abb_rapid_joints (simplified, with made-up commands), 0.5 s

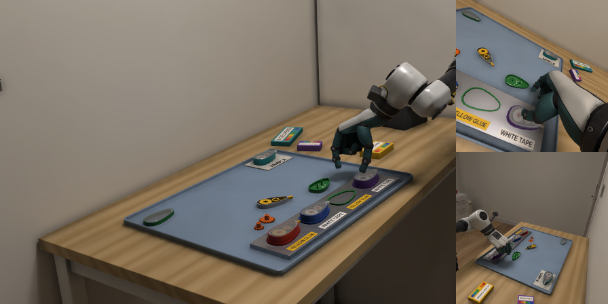R joints -33 38 123 -8 -73 102, 290 -422 53, 22 9 -97, 34 -94 -1, 31, tips 16 15 124, 15 77 125, 6 44 74, -10 40 66, -21 39 59. Torso joints 387. Base. Camera 1170 617 546, -45 -84 -31, -86 50 -8
MoveAbsJ [-33.2,37.7,122.6,-7.7,-73.3,102.4], v10, fine, tool0;
g_MoveTo 30.7;
Set_thumb [15.6,15.0,124.3];
Set_index [14.9,77.4,125.2];
Set_middle [6.3,43.9,73.7];
Set_ring [-9.6,40.0,66.0];
Set_little [-21.1,39.1,59.3];
Set_torso [386.6];
Set_base [0.0,0.0,0.0];

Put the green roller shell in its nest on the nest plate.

MoveAbsJ [-9.9,30.4,110.4,-5.1,-85.1,72.5], v200, fine, tool0;
g_MoveTo 29.5;
Set_thumb [14.6,15.8,124.4];
Set_index [15.1,77.2,125.4];
Set_middle [6.3,43.9,74.2];
Set_ring [-9.6,39.9,66.4];
Set_little [-21.1,39.1,59.9];
Set_base [-0.3,0.0,0.0];
